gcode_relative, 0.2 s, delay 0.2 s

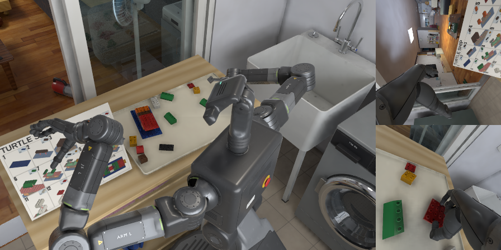R 382 -557 22, 0 0 -100, 67 -74 0, 30, tips 16 16 108, 16 78 109, 7 44 65, -9 41 57, -21 41 52. L 424 369 413, 37 69 -62, -92 36 -15, 96, tips 15 12 123, 21 -106 124, 4 -106 125, -13 -107 122, -28 -104 102. Base. Camera -268 670 1201, 40 -57 -72, -80 -60 4

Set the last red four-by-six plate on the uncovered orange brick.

T1 G91 G1 X18.7 Y31.8 Z17.1 A0.0 B-0.1 C9.4 S15.1
T2 G91 G1 X-0.3 Y0.1 Z0.1
